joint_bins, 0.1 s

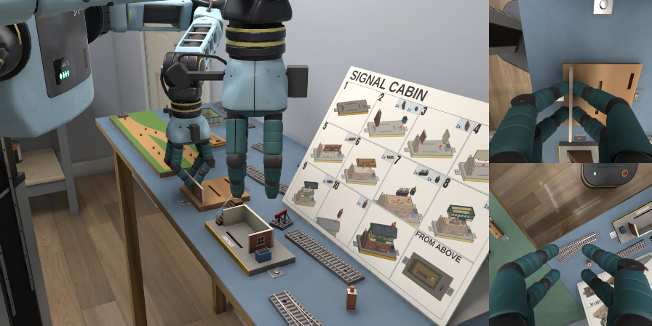R joints 132 67 -123 107 -73 92 126, 442 -322 1092, 0 0 -100, 0 100 0, 27, tips 19 -22 131, 19 22 131, -19 22 131, -19 -22 131. L joints 88 39 -108 133 -105 77 125, 298 92 907, 0 1 -100, 87 49 0, 0, tips 19 8 130, 19 -7 130, -19 -7 131, -19 8 131. Torso joints 733. Base. Camera 454 -816 1310, -4 92 -38, 100 5 -1

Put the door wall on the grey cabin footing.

128 128 128 128 128 128 128 61 128 128 128 128 128 128 128 128 128 128 128 128 131 125 134 126 136 132 128 0 128 128 128 128 128 128 128 128 128 128 128 128 128 128 128 128
